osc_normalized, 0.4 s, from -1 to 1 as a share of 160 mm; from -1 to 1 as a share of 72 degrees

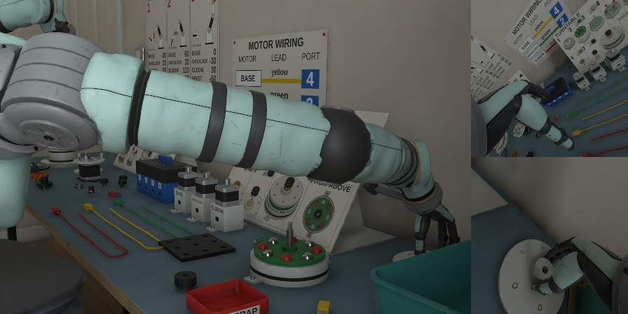R 695 -432 21, 0 0 -100, 93 -37 0, 41, tips 13 9 105, 20 61 106, 6 63 105. L 479 291 308, -1 0 -100, -100 0 1, 81, tips 13 10 103, 18 -89 104, 3 -90 105. Base. Camera -202 -724 339, 76 64 -16, 64 -76 0

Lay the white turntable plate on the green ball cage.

[0.000, 0.000, 0.000, 0.000, 0.000, 0.000, 0.47, 0.007, 0.131, -0.030, -0.005, -0.057, -0.014, -0.004, -0.074, -0.017, 0.000, 0.000, 0.000, 0.000, 0.000, 0.000, -1.00, 0.000, 0.000, 0.000, 0.000, 0.000, 0.000, 0.000, 0.000, 0.000, 0.000, 0.000, 0.000]
